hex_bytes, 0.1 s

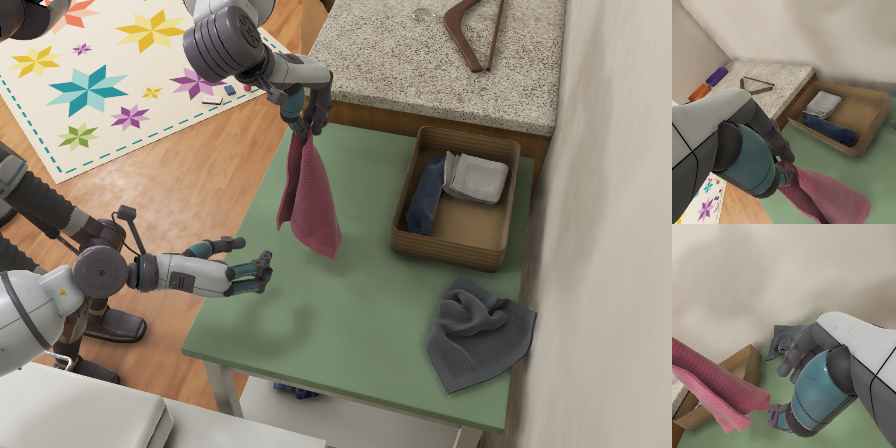R -158 912 716, 57 41 71, 78 1 -62, 40, tips 22 28 153, 30 88 154, 6 89 155. L -52 728 838, 4 100 4, -69 6 -73, 0, tips 20 -49 152, 30 -69 155, 6 -67 153. Camera 1079, 0 76 65, 100 1 0

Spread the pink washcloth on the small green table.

800800800800800800A8A800800800800800800800800800800800800800800800FFF800800800800800800800800800
